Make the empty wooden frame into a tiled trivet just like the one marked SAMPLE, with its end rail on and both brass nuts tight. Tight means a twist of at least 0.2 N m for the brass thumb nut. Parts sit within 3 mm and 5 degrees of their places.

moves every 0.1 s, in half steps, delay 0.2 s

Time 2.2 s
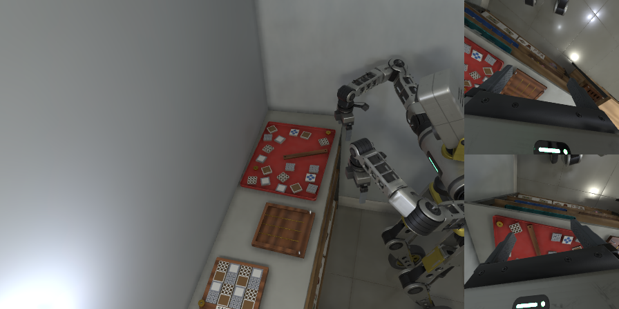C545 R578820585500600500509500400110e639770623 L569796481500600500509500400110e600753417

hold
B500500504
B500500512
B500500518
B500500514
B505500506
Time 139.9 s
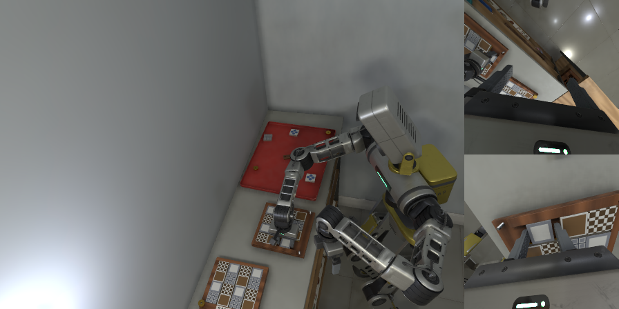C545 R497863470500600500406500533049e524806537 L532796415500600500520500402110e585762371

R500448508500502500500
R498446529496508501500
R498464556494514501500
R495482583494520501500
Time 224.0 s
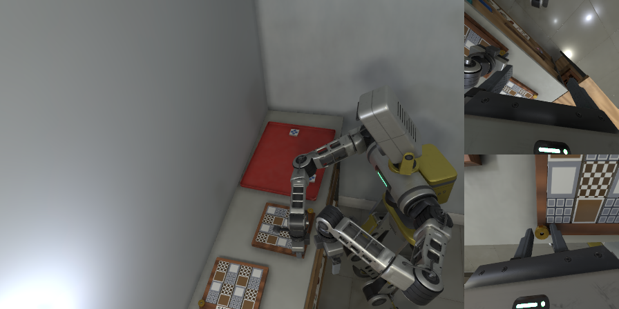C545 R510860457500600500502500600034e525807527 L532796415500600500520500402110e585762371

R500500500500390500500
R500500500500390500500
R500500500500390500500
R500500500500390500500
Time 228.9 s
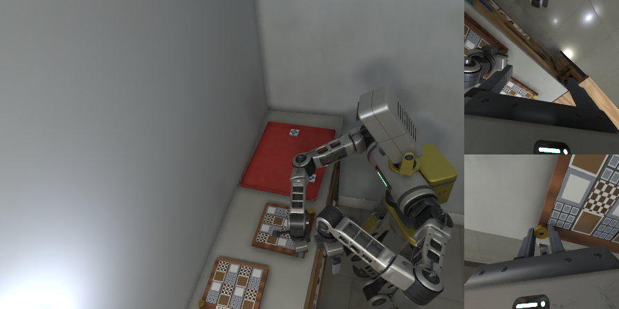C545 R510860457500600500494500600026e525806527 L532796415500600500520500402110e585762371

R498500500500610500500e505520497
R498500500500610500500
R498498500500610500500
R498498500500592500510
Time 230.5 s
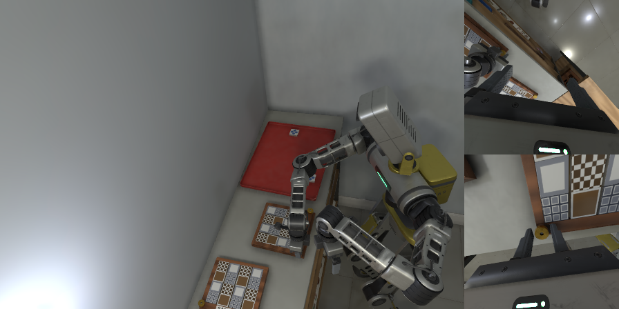C545 R510860457500600500518500598035e525808527 L532796415500600500520500402110e585762371

R500498500500390500500
R500500500500390500500
R500500500500390498500
R500500500500390500500
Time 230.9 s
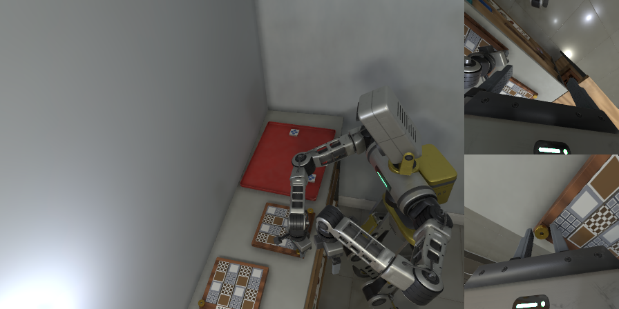C545 R510860457500600500442500581035e525805527 L532796415500600500520500402110e585762371

R500500500500390500500
R500500500500390500500
R500500500500392500500
R500500500500392500500
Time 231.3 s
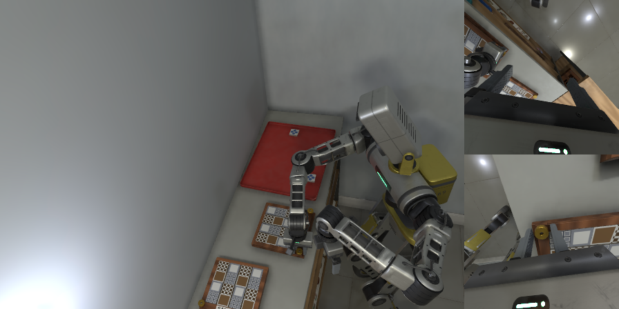C545 R510860457500600500401500514035e524802527 L532796415500600500520500402110e585762371

R500500500500390500500
R500500500500390500500
R500500500500390500500
R500500500500390498500
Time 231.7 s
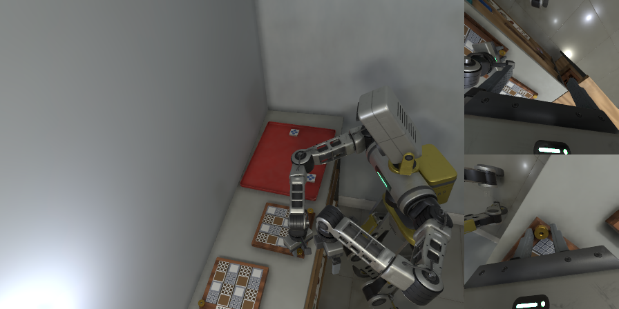C545 R510860457500600500421500439035e524800527 L532796415500600500520500402110e585762371

R500500500500390498500
R500500500500390500500
R500500500500390500500
R500500500500390500500
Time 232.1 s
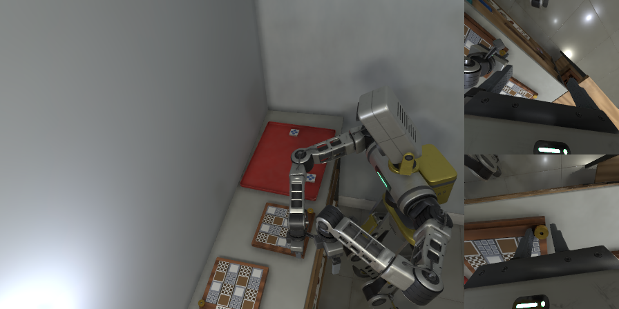C545 R510860457500600500489500401035e523799527 L532796415500600500520500402110e585762371

R500500500500390500500
R500498500500406500500
R500500500500448500500
R500500500
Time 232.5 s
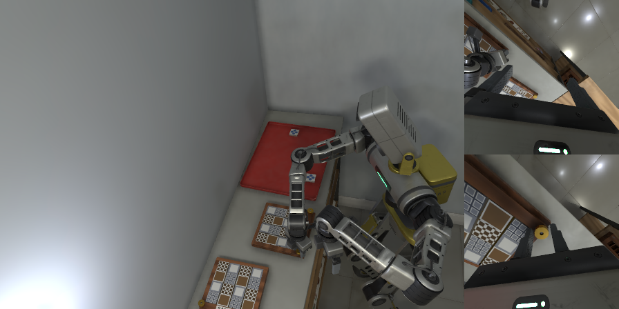C545 R510860457500600500564500423035e523797527 L532796415500600500520500402110e585762371

hold
R500500500
R500500500500500500466
hold
hold
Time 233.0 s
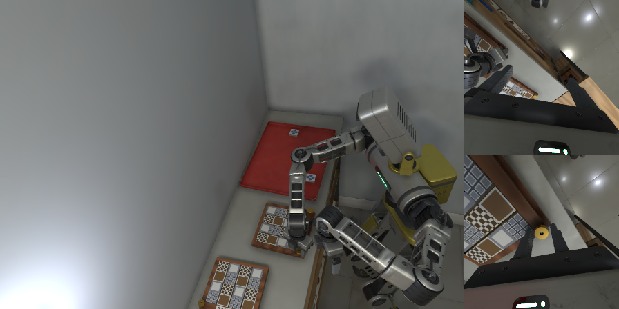C545 R510860457500600500574500433035e523797527 L532796415500600500520500402110e585762371

hold
R500500500500516500500
R500500500500558500500
R500500500500594500500
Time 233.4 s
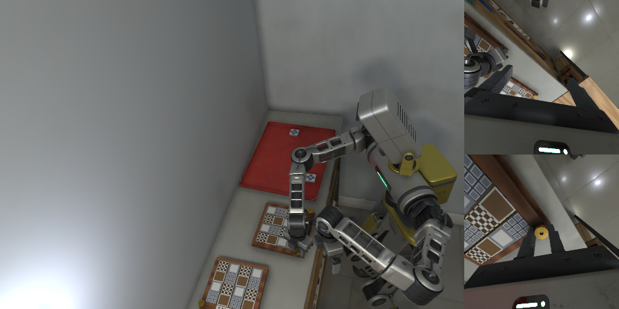C545 R510860457500600500574500433026e523797527 L532796415500600500520500402110e585762371

R500500500500608500500e502514498
R500500500500608500500
R500500500500608500500
R500500500500610500500
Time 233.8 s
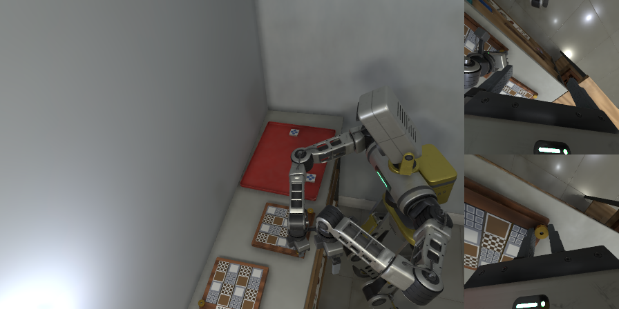C545 R510860457500600500525500403026e523799527 L532796415500600500520500402110e585762371

R500500500500610500500
R500500500500608500500
R500500500500608500500
R500500500500610500500
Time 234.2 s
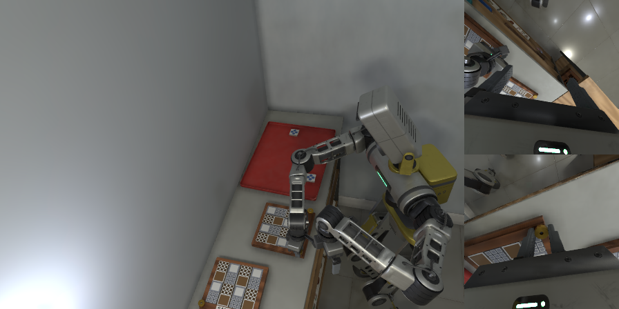C545 R510860457500600500448500414026e524800528 L532796415500600500520500402110e585762371

R500500498500610500500
R500500498500610500500
R500500498500610500500
R500500498500608500500
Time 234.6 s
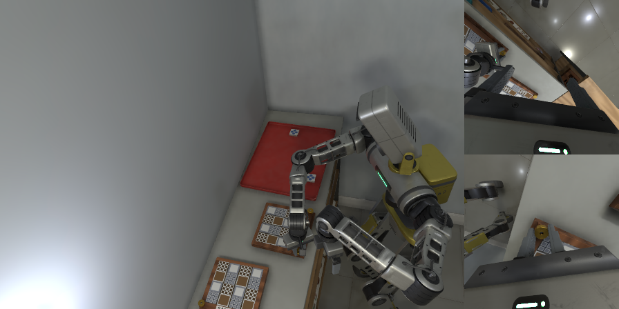C545 R510860457500600500403500477026e524802528 L532796415500600500520500402110e585762371

R500500498500608500500
R500500498500610500500
R500500498500610500500
R500500498500610500500
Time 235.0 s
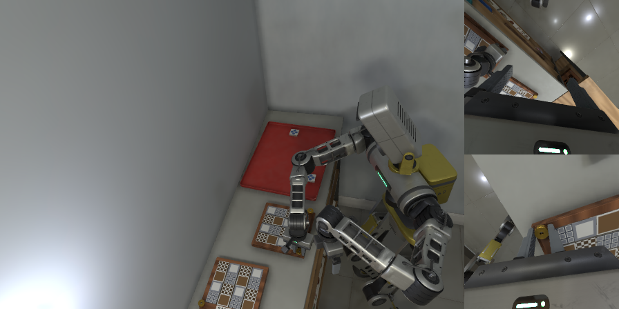C545 R510860457500600500416500554026e524803527 L532796415500600500520500402110e585762371

R498500498500608500500
R498500500500608500500
R498500500500610500500e504516499
R498500500500610500500
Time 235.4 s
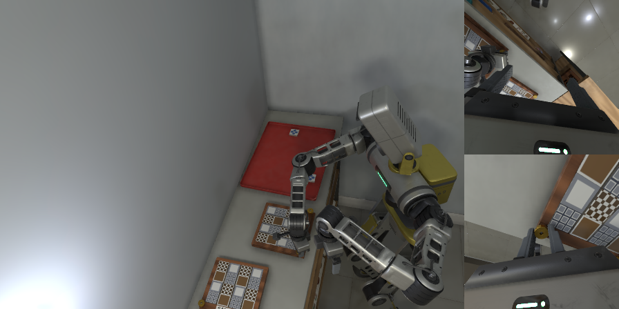C545 R510860457500600500480500598026e525805527 L532796415500600500520500402110e585762371

R498500500500610500500
R498498500500610500500
R498498500500610500500
R498498500500592500510
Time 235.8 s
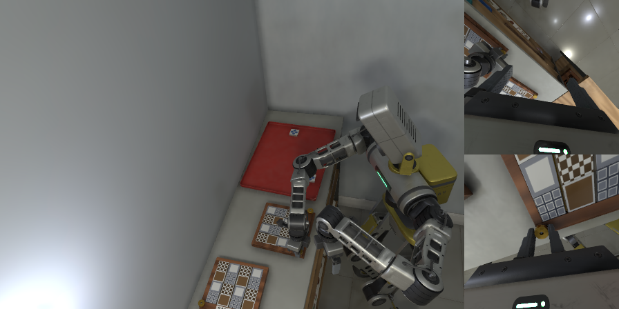C545 R510860457500600500556500583026e526809527 L532796415500600500520500402110e585762371

R498498500500552500508
hold
hold
R502502500500482500500
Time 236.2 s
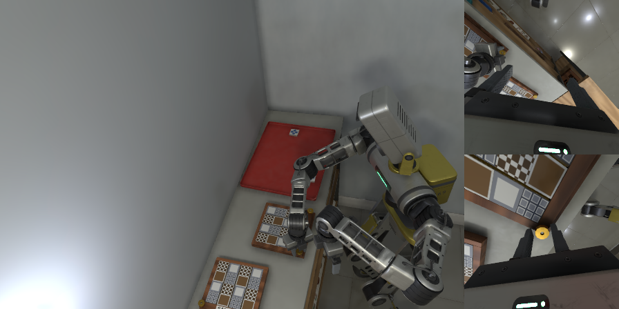C545 R510860457500600500594500534034e526811527 L532796415500600500520500402110e585762371

R502500500500442500500
R500500500500406500500
R500500500500392500500
R500500500500390500500
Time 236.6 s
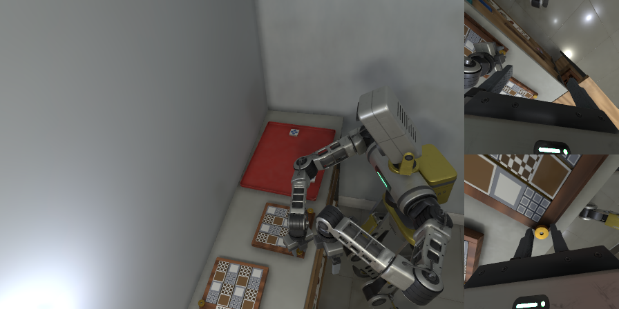C545 R510860457500600500587500550034e526810527 L532796415500600500520500402110e585762371

R500500500500390500500
R500500500500390500500
R500500500500390500500
R500500500500390500500
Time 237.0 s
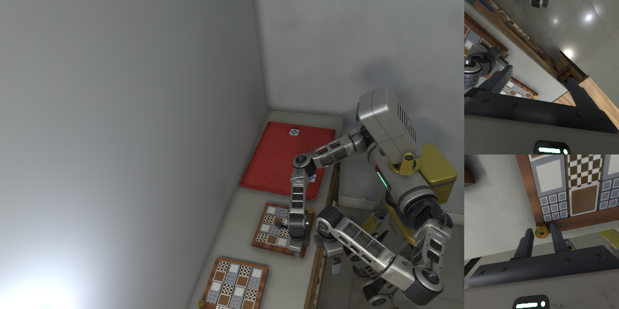C545 R510860457500600500525500597034e525807527 L532796415500600500520500402110e585762371

R500500500500390500500
R500500500500390500500
R498500500498390500500
R500500500500390500500
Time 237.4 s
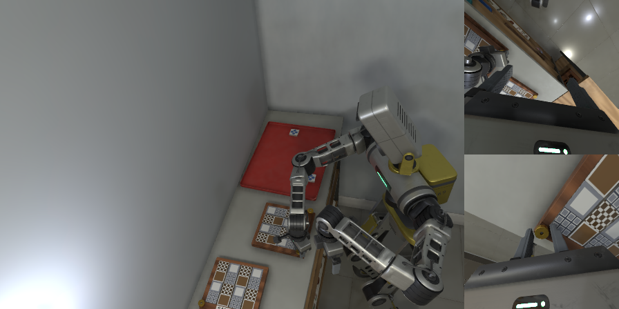C545 R510860457500600500447500585034e524804527 L532796415500600500520500402110e585762371

R500500500500390500500
R500500500500390500500
R500500500500392500500
R500500500500392500500
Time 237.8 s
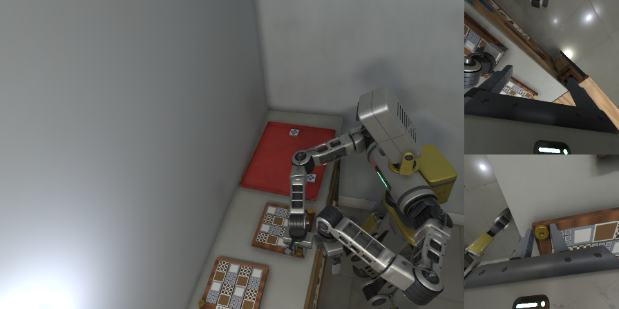C545 R510860457500600500402500520034e524802527 L532796415500600500520500402110e585762371

R500498500500390500500
R500498500500390500500
R500500500500390500500
R500502500500390500500
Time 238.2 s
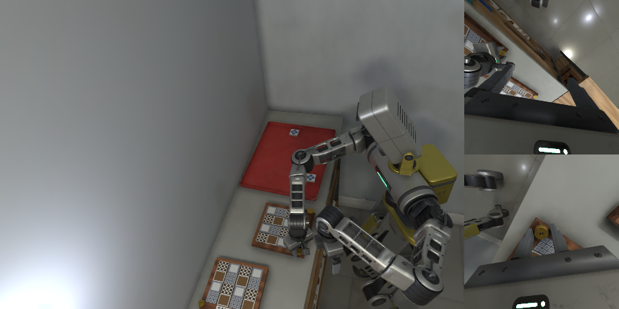C545 R510860457500600500417500444034e524800528 L532796415500600500520500402110e585762371

R500500500502390500500
R500500500502390500500
R500500500500390500500
R500500500500390498500
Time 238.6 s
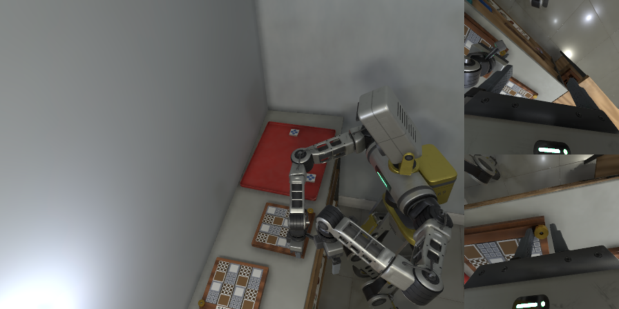C545 R510860457500600500483500401034e523798527 L532796415500600500520500402110e585762371

R500500500500390500500
R500500500500406500500
R500500500500448500500
hold
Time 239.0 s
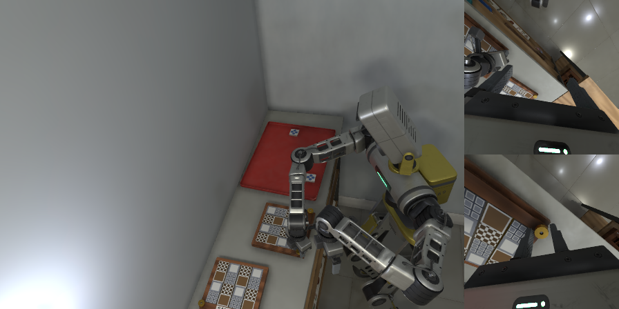C545 R510860457500600500559500420034e523797527 L532796415500600500520500402110e585762371

R500500500
hold
hold
hold
R500500502
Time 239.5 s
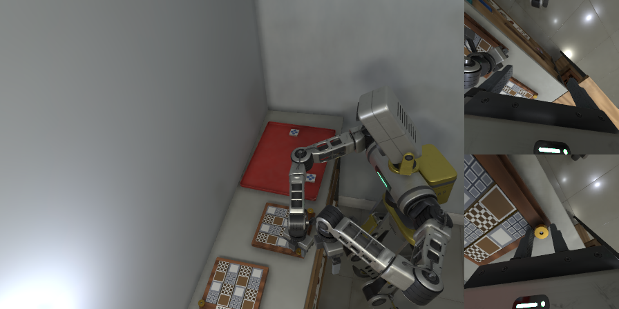C545 R510860457500600500576500435034e523797527 L532796415500600500520500402110e585762371

hold
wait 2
R500500500500500500466
hold
hold
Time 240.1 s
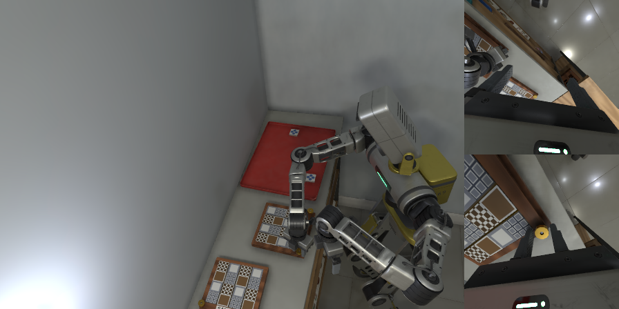C545 R510860457500600500576500435034e523797527 L532796415500600500520500402110e585762371

hold
R500500500500516500500
R500500500500558500500e502512498
R498500500500596500500
R498500500500612500500
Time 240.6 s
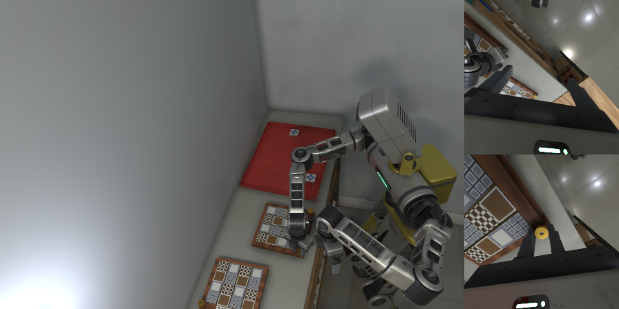C545 R510860457500600500573500432026e523797527 L532796415500600500520500402110e585762371

R498500500500614500500
R498500500500612500500
R498498500500612500500
R498498500500614500500
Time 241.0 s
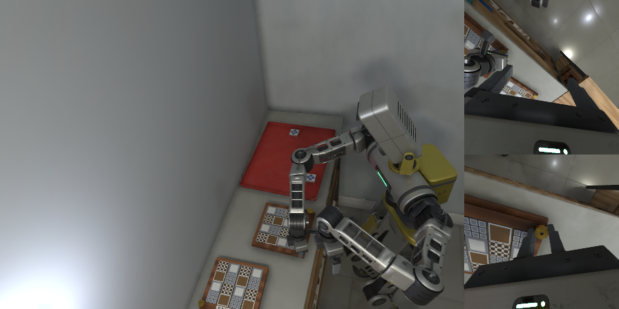C545 R510860457500600500507500400026e523799528 L532796415500600500520500402110e585762371

R498498500500614500500
R498498500500614500500
R498498500500614500500
R498498502500614500500
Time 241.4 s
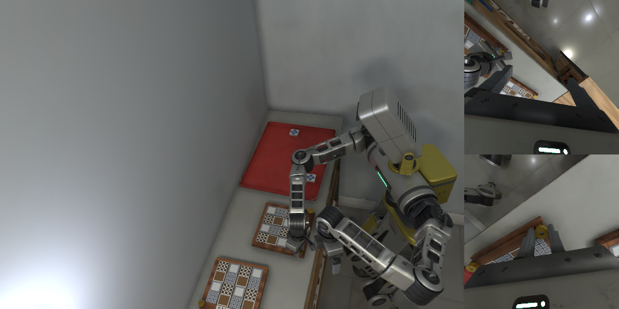C545 R510860457500600500439500421026e524800528 L532796415500600500520500402110e585762371

R500498502500612500500
R500498502500612500500
R500498500500614500500
R500498500500614500500
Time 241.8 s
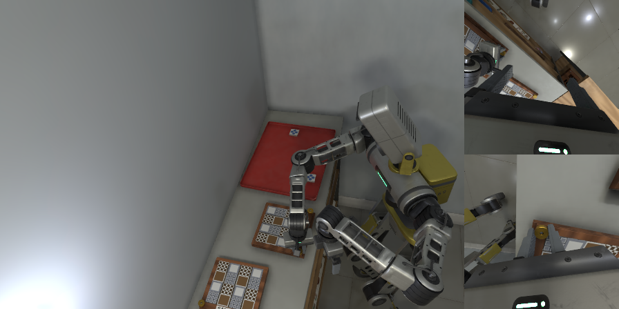C545 R510860457500600500400500492026e524802528 L532796415500600500520500402110e585762371

R500498502500612500500
R500498502500612500500
R500498502500596500510
R500498500500554500508
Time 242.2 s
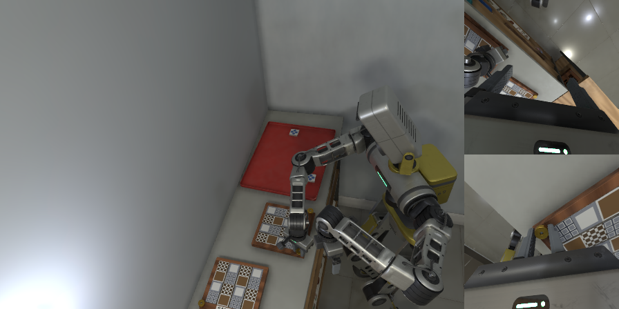C545 R510860457500600500434500575026e524804528 L532796415500600500520500402110e585762371

R500500500
R500500500500502500500
R500500500500484500500
R500500500500444500500
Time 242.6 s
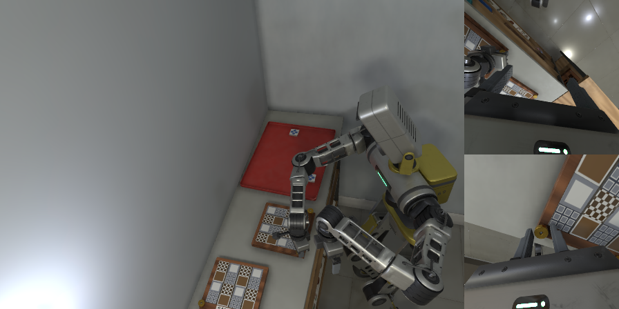C545 R510860457500600500472500596034e525805528 L532796415500600500520500402110e585762371

R500500500500408500500
R500500500500394500500
R500500500500392500500
R500500500500394500500
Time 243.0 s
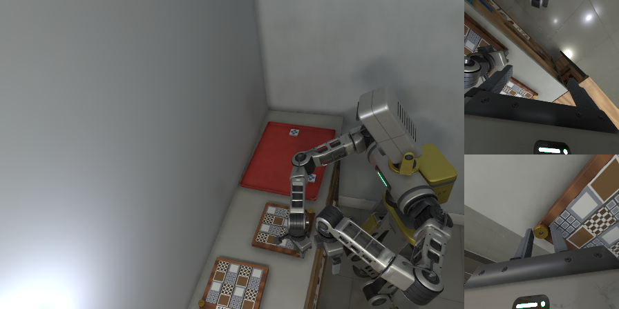C545 R510860457500600500440500580034e524804528 L532796415500600500520500402110e585762371

R500500500500394500500
R500500500500392500500
R500500500500392500500
R500500500502394500500
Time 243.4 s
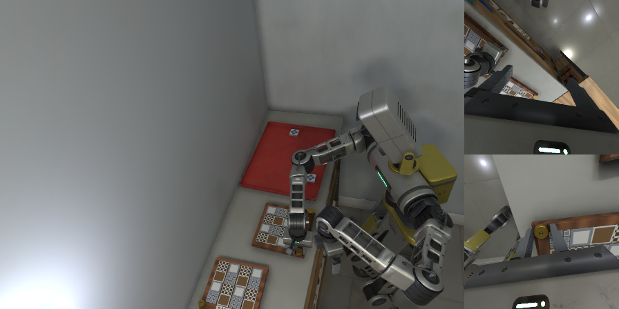C545 R510860457500600500401500514034e524802528 L532796415500600500520500402110e585762371

R500500500500394500500
R500500500500392500500
R500500500500392500500
R500500500500394500500
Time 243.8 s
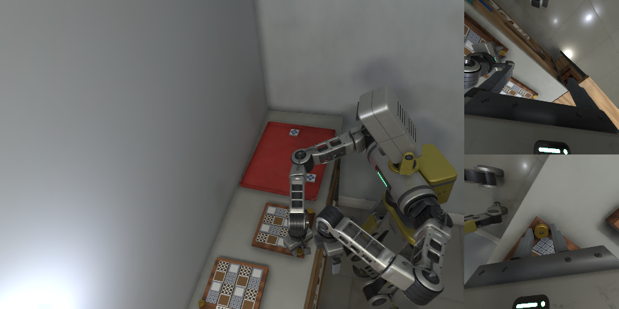C545 R510860457500600500420500440034e524800528 L532796415500600500520500402110e585762371

R500500500500394500500
R500500500500392500500
R500500500500408500500
R500500500500450500500
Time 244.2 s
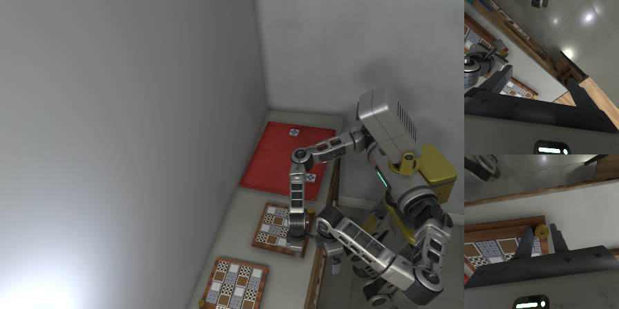C545 R510860457500600500486500401034e523798528 L532796415500600500520500402110e585762371

hold
R500500500502498500500
hold
R500498500500500500500
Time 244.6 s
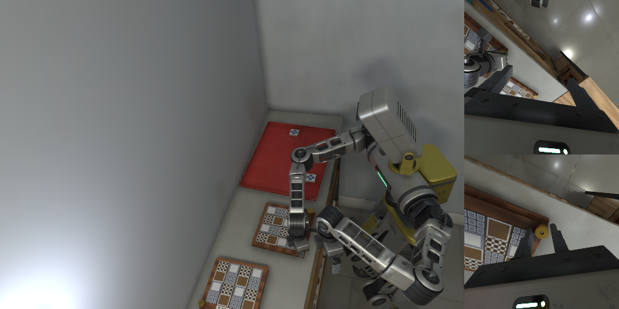C545 R510860457500600500528500404034e523798528 L532796415500600500520500402110e585762371

R500498500500502500466
R500500500
R500500500500500500500e501506504
Re500508502
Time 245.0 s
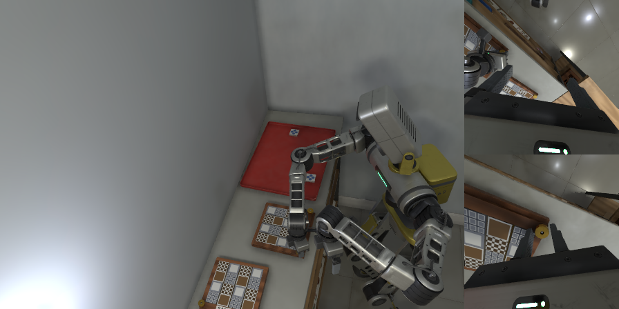C545 R510860457500600500528500404033e523797527 L532796415500600500520500402110e585762371

R500500500500514500500
R500502500500546500500
R500500500500570500500
R500500500500574500500
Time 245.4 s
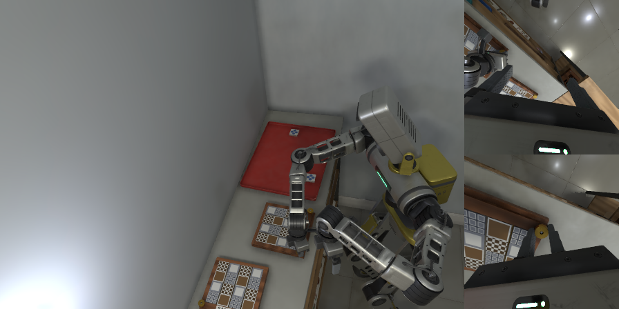C545 R510860457500600500524500403026e523798527 L532796415500600500520500402110e585762371

R500500500500570500500
R500500500500566500500
R500500500500566500500
R500500500500566500500
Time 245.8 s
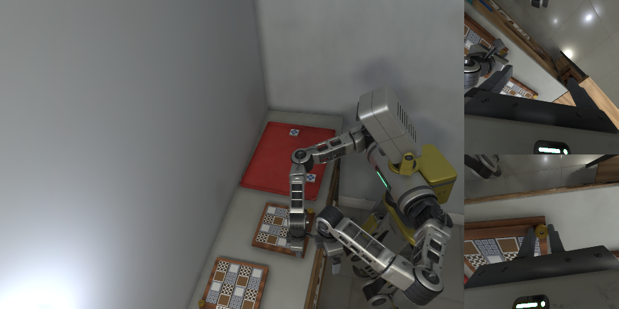C545 R510860457500600500473500404026e523799527 L532796415500600500520500402110e585762371

R500500500500566500500
R500500500500564500500
R500500500500566500500
R500500500500566500500
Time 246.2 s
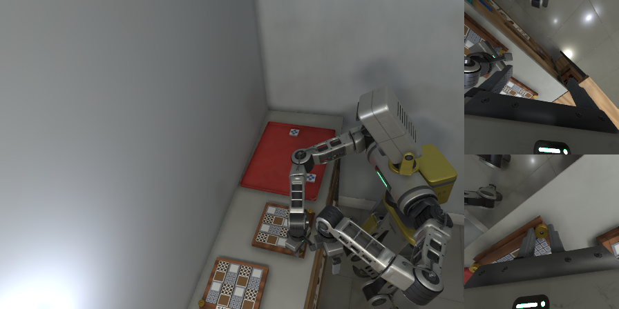C545 R510860457500600500432500427026e524800528 L532796415500600500520500402110e585762371

R500500500500566500500
R500500500500566500500
R500500500500558500500
R498500500500534500500
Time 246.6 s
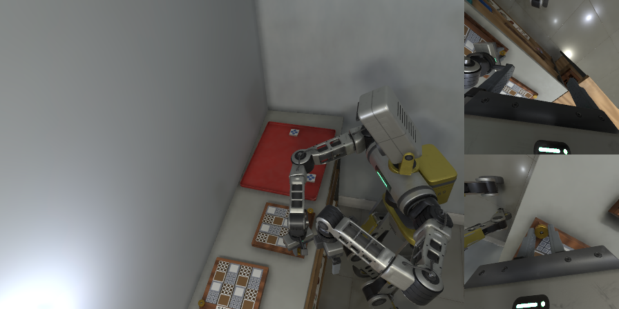C545 R510860457500600500406500466026e524801528 L532796415500600500520500402110e585762371

hold
hold
R500500500500530500500
R500500500500560500500
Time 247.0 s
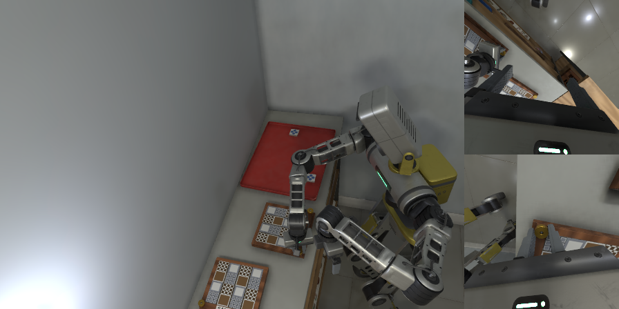C545 R510860457500600500400500491026e524801528 L532796415500600500520500402110e585762371

R500500500500572500500
R500500500500572500500
R500500500500572500500
R498500500500568500500
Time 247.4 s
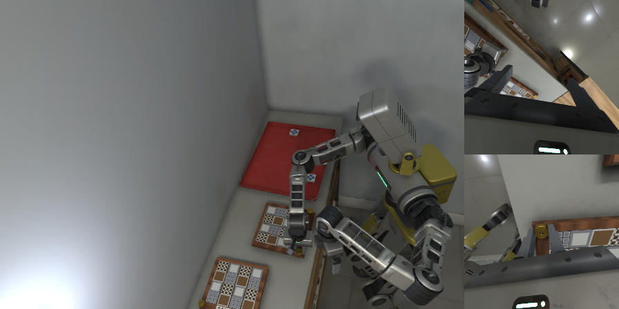C545 R510860457500600500403500525026e524802528 L532796415500600500520500402110e585762371

R498500500500544500500
hold
hold
hold
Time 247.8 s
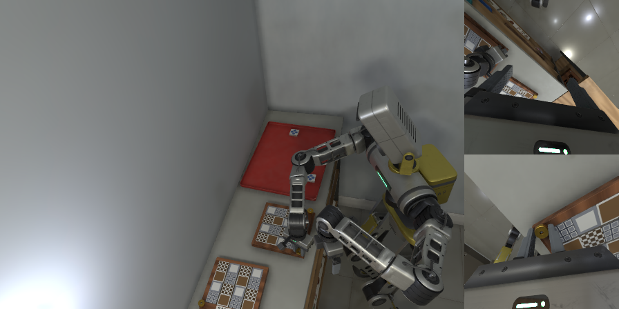C545 R510860457500600499423501564026e524803528 L532796415500600500520500402110e585762371

R500500500500500502510
hold
hold
hold
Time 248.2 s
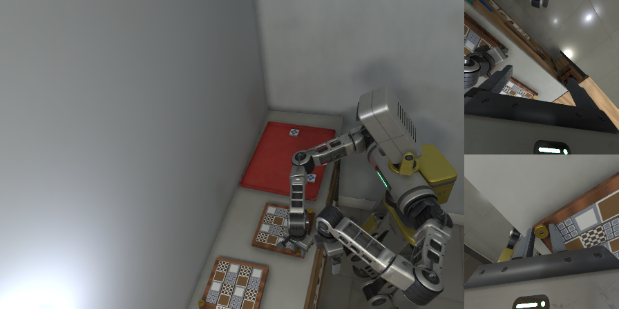C545 R510860457500600500424500565036e524803528 L532796415500600500520500402110e585762371

R500488500
R502462500502500500500
R517444504502500500512
R543442509e495484513
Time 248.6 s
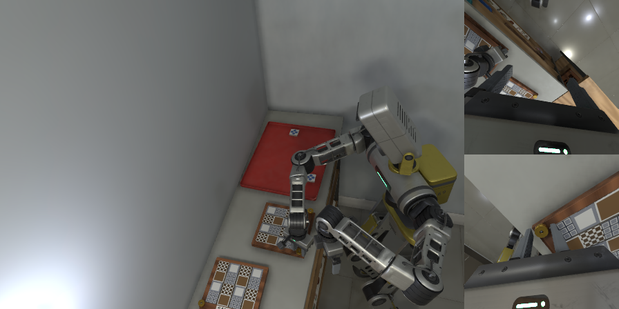C545 R510858457500600500424500565036e524803528 L532796415500600500520500402110e585762371

R565446515500500500527
R581444517
R593440521500500500507
R597440522e494458511
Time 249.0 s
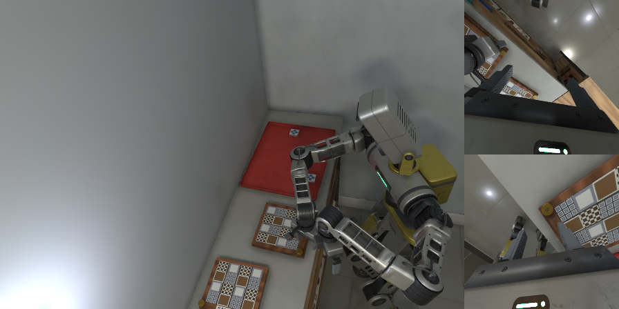C545 R518847459500600500424500565063e523799530 L532796415500600500520500402110e585762371

R594440520e495432503
R593440521e499430496
R582448519e502450491
R563462515502500498500
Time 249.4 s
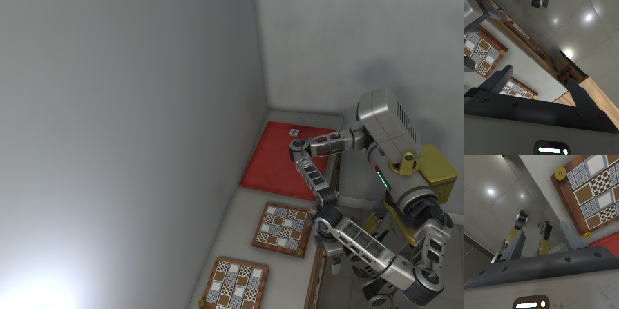C545 R540833464499600500424499565070e522790533 L532796415500600500520500402110e585762371

R539478508
R517488502
hold
hold
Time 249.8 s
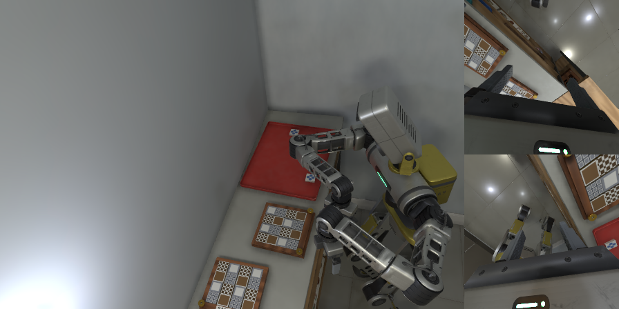C545 R551825466499600500424499565070e522782531 L532796415500600500520500402110e585762371

hold
hold
hold
hold
